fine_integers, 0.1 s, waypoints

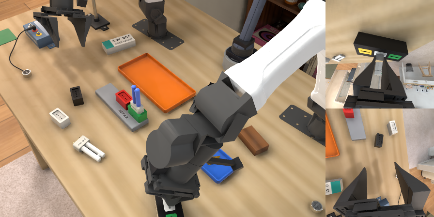R 377 -310 918, 41 30 -86, 91 -9 40, 75. L 487 190 861, 41 -28 -87, 56 83 0, 20. Camera 726 409 1473, -47 -49 -73, -72 70 0
37719,-31046,91814,21213,20643,8094,7500,48704,18951,86117,7789,25264,-2051,1984

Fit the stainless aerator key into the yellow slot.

37718,-31042,91813,21213,20645,8094,7500,48128,18306,88958,7965,25124,-2058,999
